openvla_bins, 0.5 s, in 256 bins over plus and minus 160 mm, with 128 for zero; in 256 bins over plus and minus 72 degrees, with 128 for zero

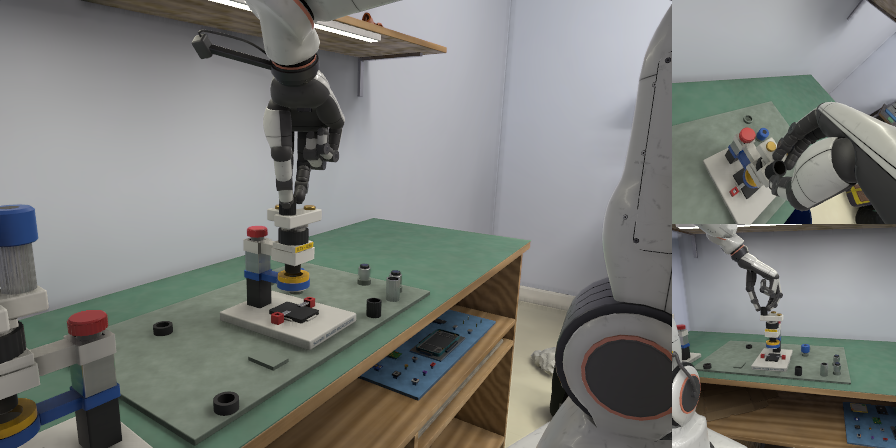R -75 -49 758, -4 97 22, 12 -21 97, 19, tips 21 47 176, 34 89 178, 9 86 177, -14 61 79, -31 60 72. Base. Camera 359, 1 -98 -21

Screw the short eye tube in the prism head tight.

125 128 128 126 206 146 8 128 125 129 128 130 128 128 128 128 128 128 128 128 128 128 128 128 128
